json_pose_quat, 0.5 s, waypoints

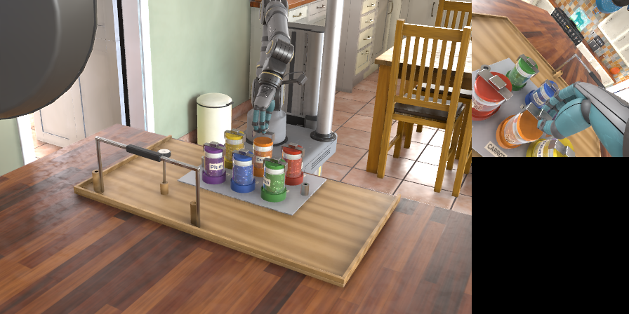R 340 135 149, 0 0 -100, 100 0 0, 10, tips 13 28 104, 20 51 105, 5 51 105. Base. Camera 1576 774 705, -78 -46 -42, -51 86 2
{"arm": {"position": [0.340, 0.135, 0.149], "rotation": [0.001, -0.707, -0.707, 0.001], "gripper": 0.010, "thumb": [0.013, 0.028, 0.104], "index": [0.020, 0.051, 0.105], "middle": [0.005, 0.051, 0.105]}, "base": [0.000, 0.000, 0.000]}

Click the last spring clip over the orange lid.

{"arm": {"position": [0.340, 0.135, 0.143], "rotation": [0.005, -0.701, -0.713, -0.006], "gripper": 0.000, "thumb": [0.015, 0.043, 0.099], "index": [0.019, 0.044, 0.103], "middle": [0.005, 0.044, 0.102]}, "base": [0.000, -0.001, 0.001]}
